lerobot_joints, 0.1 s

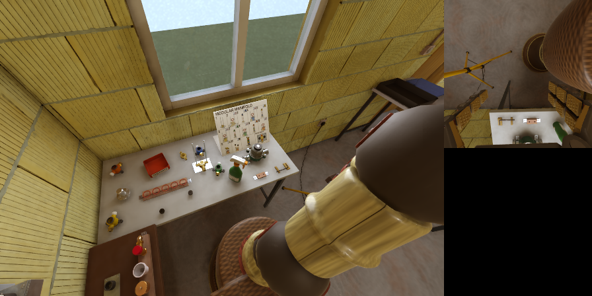R joints 76 -12 27 126 0 39 -76, 116 -334 235, 0 0 -100, 0 100 0, 132. Torso joints 256. Base. Camera 41 161 941, 57 -23 -79, -38 -93 0
{"j1.pos": 75.7, "j2.pos": -11.7, "j3.pos": 27.4, "j4.pos": 125.8, "j5.pos": -0.1, "j6.pos": 38.5, "j7.pos": -75.7, "grip.pos": 100, "t1.pos": 256.5, "forward.pos": 0.0, "left.pos": 0.0, "turn_left.pos": 0.0}

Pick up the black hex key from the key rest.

{"j1.pos": 74.6, "j2.pos": -11.2, "j3.pos": 27.5, "j4.pos": 125.3, "j5.pos": -0.2, "j6.pos": 38.5, "j7.pos": -77.0, "grip.pos": 70, "t1.pos": 256.5, "forward.pos": -0.1, "left.pos": -0.2, "turn_left.pos": 0.0}
